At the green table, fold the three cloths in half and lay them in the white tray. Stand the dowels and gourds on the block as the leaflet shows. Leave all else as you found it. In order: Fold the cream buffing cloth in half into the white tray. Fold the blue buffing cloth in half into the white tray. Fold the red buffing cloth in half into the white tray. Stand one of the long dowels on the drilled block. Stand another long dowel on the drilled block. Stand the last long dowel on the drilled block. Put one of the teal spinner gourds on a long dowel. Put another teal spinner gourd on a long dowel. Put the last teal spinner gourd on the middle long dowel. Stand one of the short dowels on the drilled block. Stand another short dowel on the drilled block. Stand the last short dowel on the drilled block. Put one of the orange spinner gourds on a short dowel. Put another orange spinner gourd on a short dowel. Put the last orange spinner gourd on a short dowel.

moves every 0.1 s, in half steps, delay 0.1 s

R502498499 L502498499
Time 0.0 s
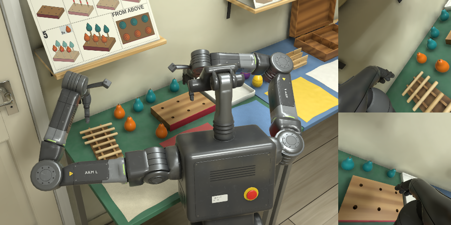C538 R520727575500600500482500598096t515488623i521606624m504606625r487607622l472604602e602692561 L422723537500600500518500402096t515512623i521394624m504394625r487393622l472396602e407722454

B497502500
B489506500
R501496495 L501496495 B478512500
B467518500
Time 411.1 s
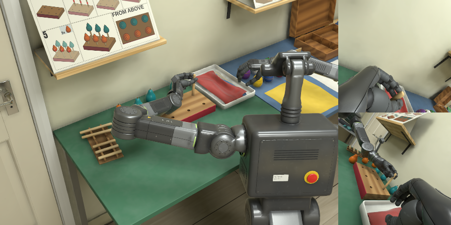C538 R583737606451587505414450508027t515526625i521567626m504568625r488568622l473569609e695716567 L526736611582510556557500418010t515468625i524444626m506442626r490460566l479460560e463709501

Lt504463482i496515492m499516491r500500497
Lt505463481i496517492m499517491l501500497
Lr500500497
Li498518492r500500497l501499498
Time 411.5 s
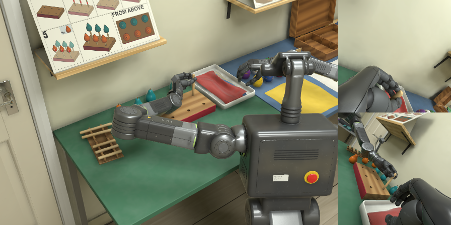C538 R583737606451587505414450508027t515526625i521567626m504568625r488568622l473569609e695716567 L526736611582510556557500418005t514464623i522444625m502443625r490460563l479460557e463709501

Lm504517490l501500498
Lr500500497l500500498
Lt504480489i494514494m501508496l500500498
Lt502480489m499506498r500499497l500500498
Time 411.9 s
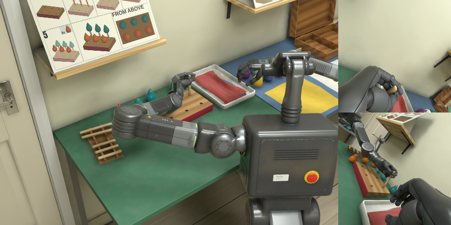C538 R583738607450587504414450508027t515526625i521567626m504568625r488568622l473569609e695716567 L527736611582511556556500417000t518449618i527450623m506455618r490460560l479460555e463708501

Li492515493m499505499l500499498
L500498496t502478487i491516492m499505498r500499498l500499498
L500502496i492517491
L498506497i494520490m499504499r499499499l500499499
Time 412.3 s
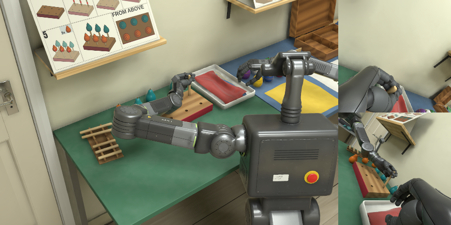C538 R583737606450587505414450508027t515526625i521567626m504568625r488568622l473569609e695716567 L527736611582510556556500417000t517448619i525448625m505456619r490459557l478459552e463708501

L495508496l500499499
L495510496i495518491m501505498
L495510496r500499499
L495510496t504480488
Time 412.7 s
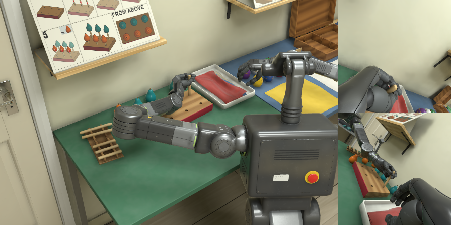C538 R583737606450587505414450508027t515526625i521567626m504568625r488568622l473569609e695716567 L527737611582510556556500417000t516447618i523448625m505456620r490458556l478458551e463709501

L495508496i495520490
hold
Lt503479487i494521490
Lm500503499
hold
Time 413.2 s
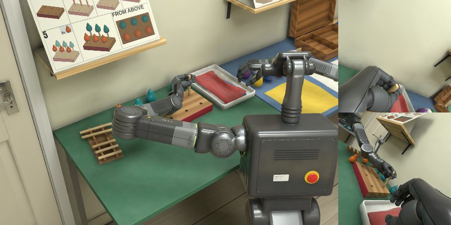C538 R583737606450587505414450508027t515526625i521567626m504568625r488568622l473569609e695716567 L527738611582510556556500417000t517447619i525448625m505457619r490457556l478458551e463710502

Lt502484491i494515493
L496500493t500495498i498504499m499501500
L496498493t499500500i499500500m500499500
L496496493t500501500i500500499m500498501
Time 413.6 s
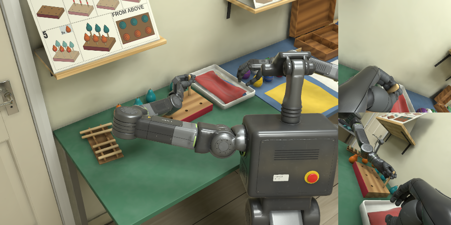C538 R583737606450587504414450508027t515526625i521567626m504568625r488568622l473569609e695716567 L527738611582511556556500417000t517448619i525447626m506458619r490457556l478458551e463710502

L497496495t500502500i500499499m500497500
L497492495t499503500i499499499m500497500
L498492497t499510502i500495499m501489502r500501502l500501501
Lt498521504i500489500m501478505r500501504l501502503
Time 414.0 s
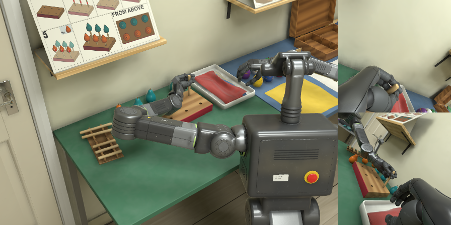C538 R583737606450587505414450508027t515526625i521567626m504568625r488568622l473569609e695716567 L527738611582510556556500417000t517448618i526444625m505455618r490457556l478458551e463710501

Lt498529506i499485500m501467506l501502506
Lt498528504i500483500m500479504r500501506l500500504
Lt499517502i498488500m500487502l500501503
Lt499509501r500501505l500500502
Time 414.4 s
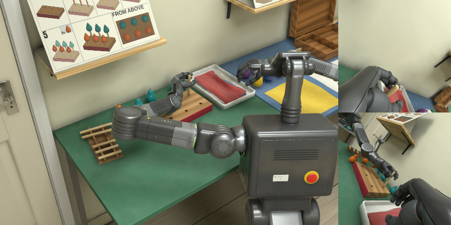C538 R583737606451587505414450508027t515526625i521567626m504568625r488568622l473569609e695716567 L526737611582510556557500418031t516474624i525430625m506427624r490459561l478460556e463709501

Lr500500502
Lt500502500r500500502l500500502
L501488497
L498476497r500500501
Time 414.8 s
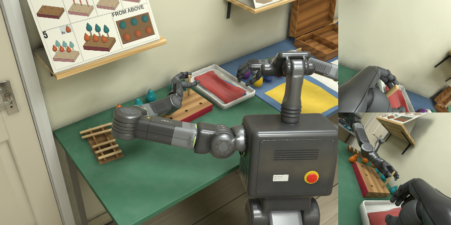C538 R583737606451587505414450508027t515526625i521567626m504568625r488568622l473569609e695716567 L526737611582510556557500418045t515483624i524423625m506423625r490460565l478460558e463709501

L496460498501500502500l501500501
L495448496502502503500
L494442494503502505500
L491442492503504510500
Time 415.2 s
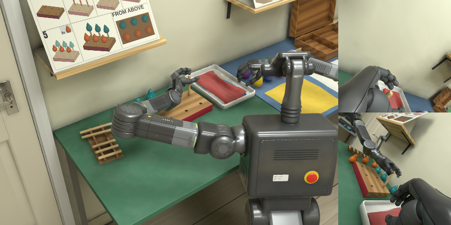C538 R583737606450587505414450508027t515526625i521567626m504568625r488568622l473569609e695716567 L525731611582511556556501417045t515483624i524423625m506423625r490460566l479461559e464705499

L491442489503504512500
L490442487503504512500
L492452486502502511500
L493464488502502508500e508474482
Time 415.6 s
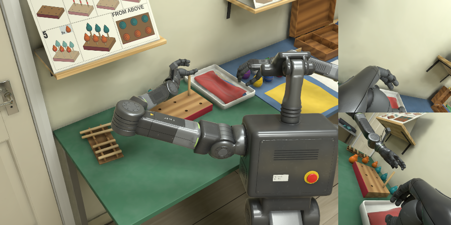C538 R583737606450587505414450508027t515526625i521567626m504568625r488568622l473569609e695716567 L523719609583516554554507416045t515483624i524423625m506423625r490460566l479460559e466697494

L497478490e506484490
L500490496e501494497
Le499502503
hold
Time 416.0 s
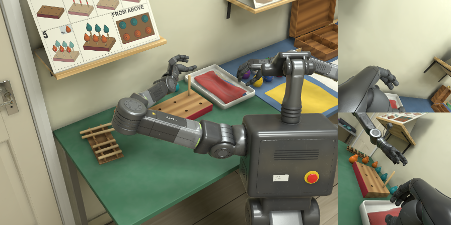C538 R583737606451587505414450508027t515526625i521567626m504568625r488568622l473569609e695716567 L522715608582518554553509416045t515483624i524423625m506423625r490460566l479460559e467693491

hold
Lt501500500i500499500
Lt520493500i501485500m500493502r500501503
Lt544469491i502463494m500476504r499499521l500502508
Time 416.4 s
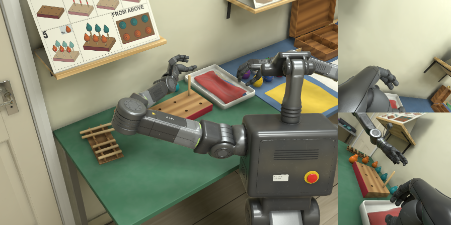C538 R583737606451587505414450508027t515526625i521567626m504568625r488568622l473569609e695716567 L522715608582518554553509416046t516483624i524422625m506423625r490460566l479460559e467694491

Lt552447475i502447482m499444492r495468551l495489534
Lt533433459i502452475m498440482r492415542l486452543
Lt497437456i500474482m498456480r493398509l478423522
Lt488461471i500489490l484431496
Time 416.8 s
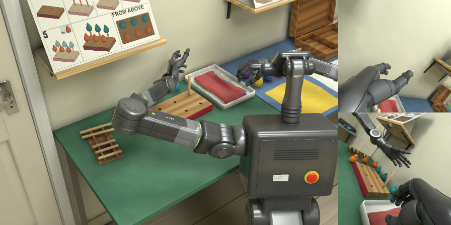C538 R583737606451587505414450508027t515526625i521567626m504568625r488568622l473569609e695716567 L522715608582518554553509416045t573425595i526366607m505364617r484408622l470437602e467694491

Lt486481486i500493493m499490491l494463485
Lt494495497m500493492r500492492l500486489
L501496497499500503500t496498500m500494494l501493493
L502496499501502509500
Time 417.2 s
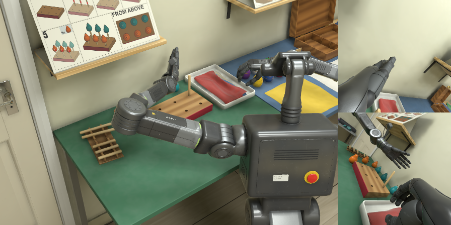C538 R583737606451587505414450508027t515526625i521567626m504568625r488568622l473569609e695716567 L522715608582518554553509416029t557397574i526357597m504349604r482356598l459380589e467694491

L503498501504504514500
L504500502504506519500
L505502504504508523500
L505500504503508526500t501500500
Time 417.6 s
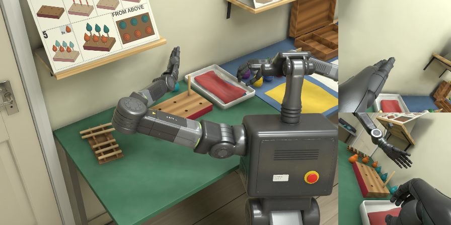C538 R583737606451587505414450508027t515526625i521567626m504568625r488568622l473569609e695716567 L522716608582526551549516414030t556396574i526356597m504346602r482355598l460377585e467693491

L505502504503508526500
L505502504505508525500
L505504504505508525500
L505506504505508525500t498499500
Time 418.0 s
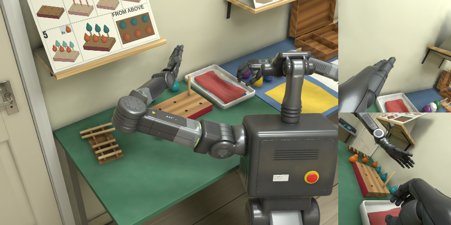C538 R583737606451587505414450508027t515526625i521567626m504568625r488568622l473569609e695716567 L523717610579539547540526412030t557397574i526356597m504346602r482355597l460377585e467694493

L506506503505508525500
L506506503505506525500
L506506503503506526500t501500500
L506508503504508528500
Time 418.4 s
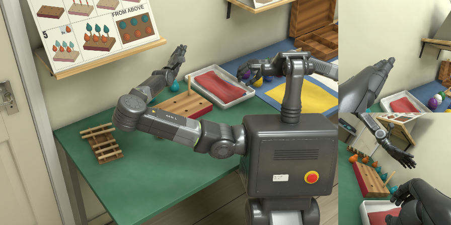C538 R583737606451587505414450508027t515526625i521567626m504568625r488568622l473569609e695716567 L523719611573552545529535411030t555396574i526356597m504346602r482355597l460377585e467694495

L506510503505508525500
L505510504505508525500t499500500
L507508505505508525500
L509508504505508525500t498499500
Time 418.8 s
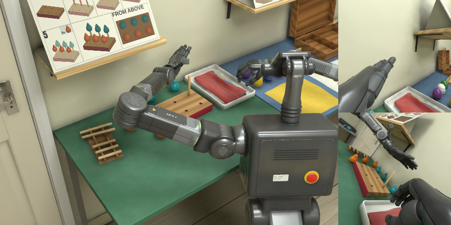C538 R583737606451587505414450508027t515526625i521567626m504568625r488568622l473569609e695716567 L524722612565563542517542411030t557397574i526356597m504346602r482355597l460377585e467693498

L509510504505508525500t499499500
L506512503505508525500t499499500
L506514503505508525500t499500500
L507514505505508525500
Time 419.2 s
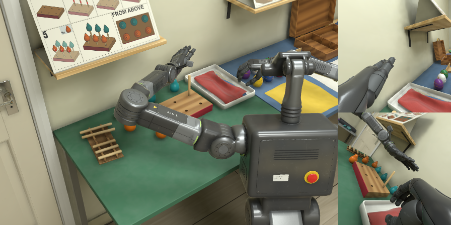C538 R583737606451587505414450508027t515526625i521567626m504568625r488568622l473569609e695716567 L525726613555572541504547412030t556396574i526356597m504346602r482355597l460377585e468692501

L509514504503508526500t497499500
L509516504503506526500t499500500
L509518504505506525500t501500500
L509522504505508525500t503501500
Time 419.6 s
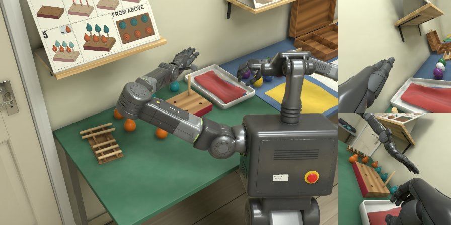C538 R583737606451587505414450508027t515526625i521567626m504568625r488568622l473569609e695716567 L526730615544580541490549413029t554396574i526356597m504346602r482355597l460377585e470688504

L509522504506508527500t501500500
L509522504505508525500
L511522503505508525500t501500500
L509526504505508525500e544450532
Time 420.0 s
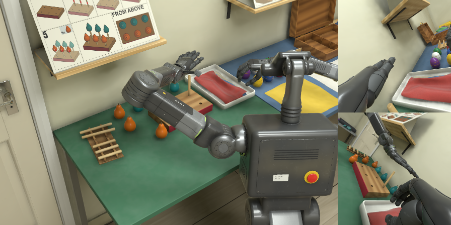C538 R583737606451587505414450508027t515526625i521567626m504568625r488568622l473569609e695716567 L527735616531586541476549416030t556396574i526356597m504346602r482355597l460377585e476679508

L509524504505508525500e548452535
L506520503504506519500t499500500e542462529
L505512501503504512500e534472522
Le517488513
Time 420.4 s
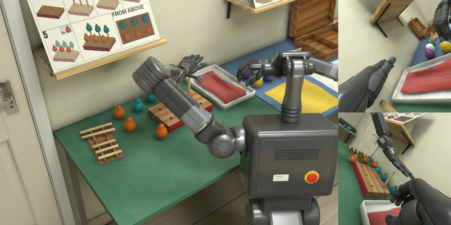C538 R583737606451587505414450508027t515526625i521567626m504568625r488568622l473569609e695716567 L528740617520588543465547419031t558397574i526356597m504346602r482355597l460377585e485670514

hold
Lt497499500
Lt499499500
Lt501500500
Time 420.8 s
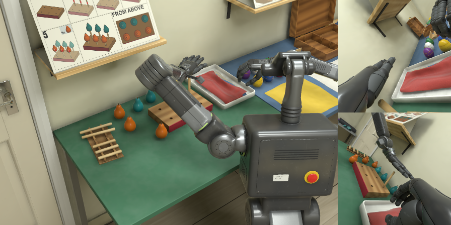C538 R583737606451587505414450508027t515526625i521567626m504568625r488568622l473569609e695716567 L528741617519588543464547419030t555396574i526356597m504346602r482355597l460377585e487668516

L501502497t501500500
L499510494e500504507
L498516492t501500500e498506508
L500516493e495508507
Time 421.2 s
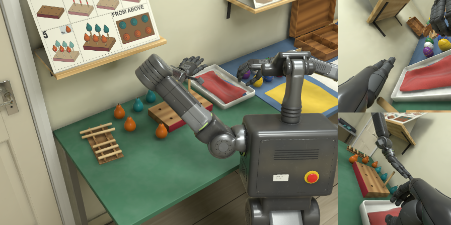C538 R583737606450587505414450508027t515526625i521567626m504568625r488568622l473569609e695716567 L527742617519588543464547419030t557396574i526356597m504346602r482355597l460377585e487668516

L500516493e496506509
L499518494t499500500e500504512
L498518492e499506510
L499516494e496510509
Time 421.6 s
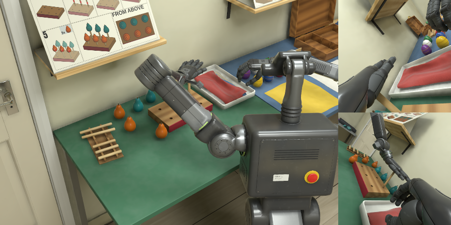C538 R583737606450587505414450508027t515526625i521567626m504568625r488568622l473569609e695716567 L527746616519588543464547419031t558397574i526356597m504346602r482355597l460377585e487669517

L500510496e496508505
Lt497499500e499504505
Lt499499500
hold
